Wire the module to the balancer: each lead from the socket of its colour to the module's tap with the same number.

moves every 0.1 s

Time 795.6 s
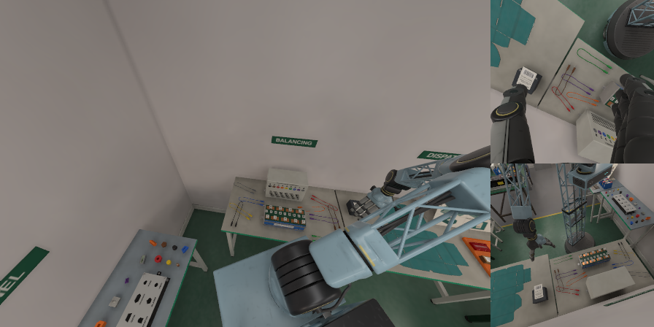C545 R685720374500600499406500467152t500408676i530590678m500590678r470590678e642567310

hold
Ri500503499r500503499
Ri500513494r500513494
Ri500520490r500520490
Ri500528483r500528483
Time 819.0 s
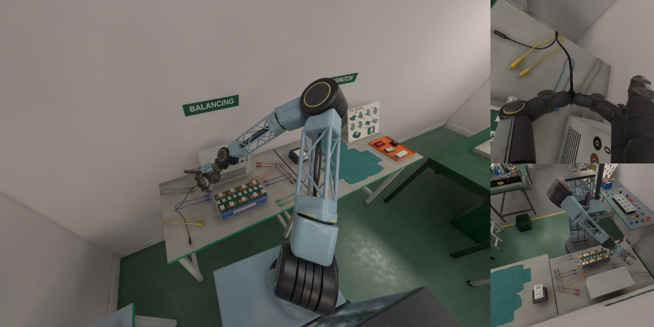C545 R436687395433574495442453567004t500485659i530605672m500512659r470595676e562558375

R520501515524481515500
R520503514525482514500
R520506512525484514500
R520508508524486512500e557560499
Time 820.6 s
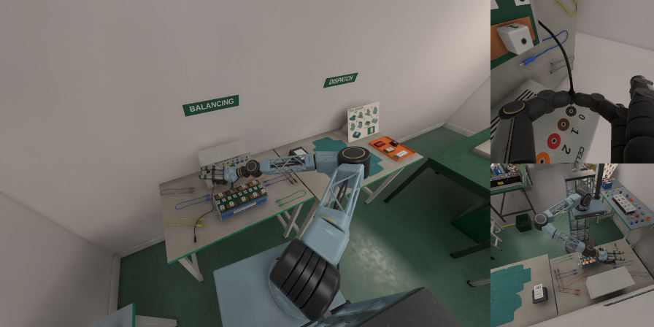C545 R451695410410542505457412481004t500485658i530605672m500512659r470592678e615622373

Rr500499500
Rr500502499
Ri500497501m500487492
hold
R499501500i500496502r500502499
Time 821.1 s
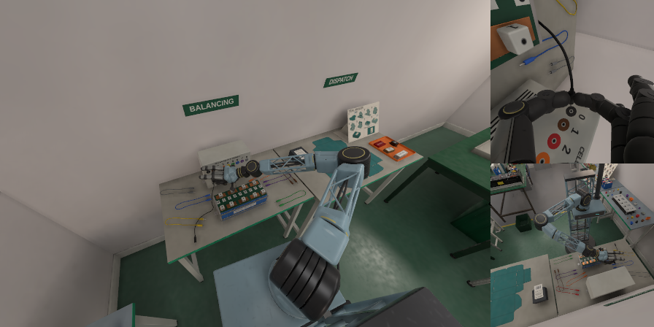C545 R451695410410542505457412481005t500484658i530601674m500512660r470593677e615622373

Ri500495502
hold
Rt500508495i500496502
hold
R499499502
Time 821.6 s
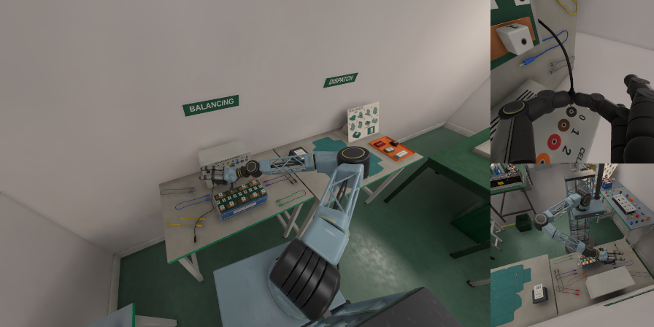C545 R451695410410542505457412481005t500484658i530596676m500512660r470594676e615623374

R496499507
R492499512e491499507
R488500516e487499510
R488500518
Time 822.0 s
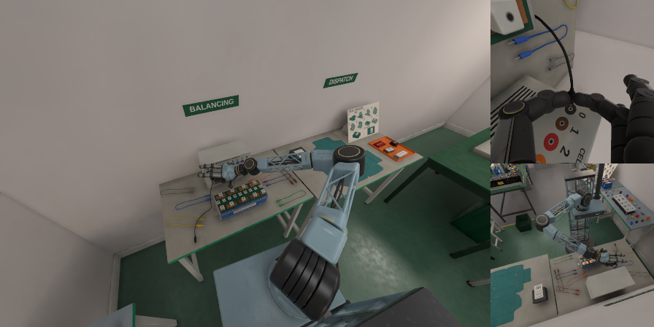C545 R447695415410542505457412481005t500484658i530596676m500512660r470594676e612623376

R491500516
R494500512
R497499508
R498499505
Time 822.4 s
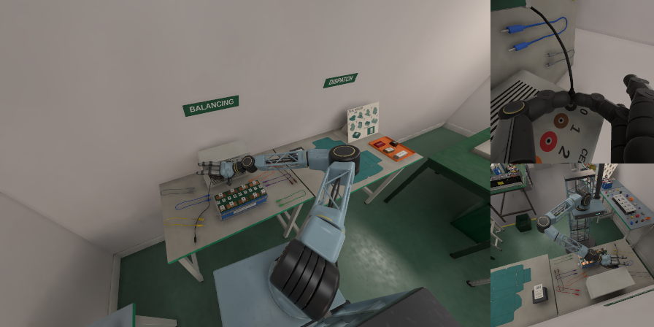C545 R445695420410542505457412481005t500484658i530596676m500512660r470594676e609624379

hold
Rt500510494i500499500m500484490
Rt500512493m500481488r500501500
Rt500514491m500479485
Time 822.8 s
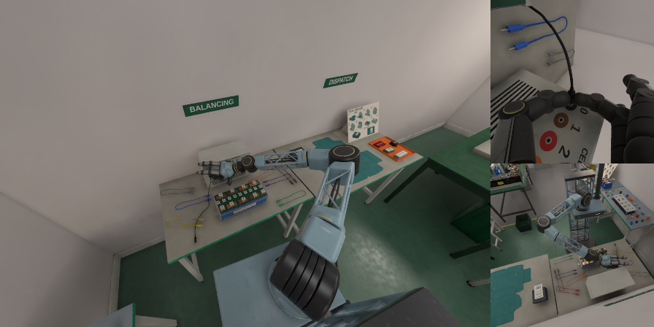C545 R445695420410542505457412481005t500484658i530595676m500512660r470595676e608624379

R499500501t500516489m500475482
R498500503t500518487m500473479
R497499505t500518488
R496499507m500473480
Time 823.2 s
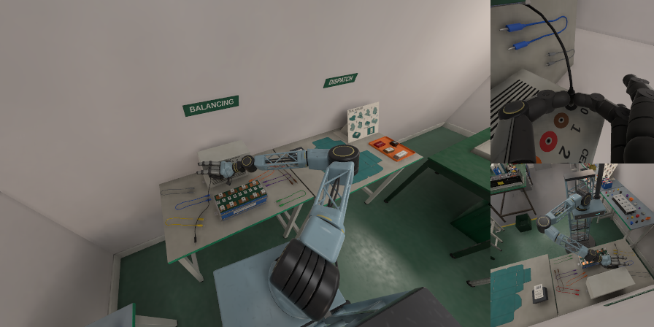C545 R444695421410542505457412481004t500484659i530595676m500512659r470595676e608625379

R495499509
R495500508
R495499509
Rt500519486m500475484
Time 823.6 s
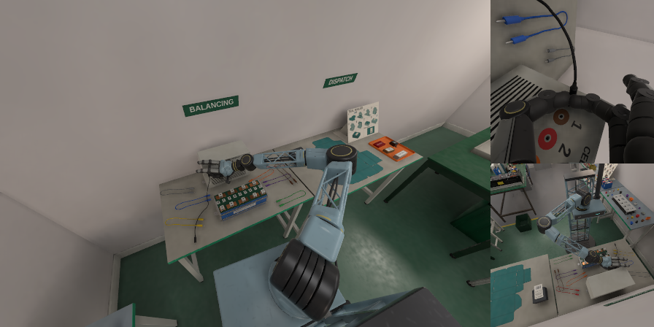C545 R443695424410543505457412481000t500486658i530595676m500504653r470595676e606625380

R496500502t500519488m500481490
hold
Rm500481489
Rt500520487m500480488
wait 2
R499500500
